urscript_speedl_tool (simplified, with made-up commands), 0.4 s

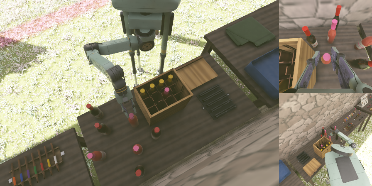R -103 831 238, 23 80 -55, -92 0 -38, 34. Base. Camera 1860, -6 92 39, 100 6 0

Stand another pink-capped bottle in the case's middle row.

speedl(in_tool([-0.018, 0.008, 0.025, -0.01, 0.00, 0.03]), a=5)
rq_move(183)
set_base([0.000, 0.000, 0.000])
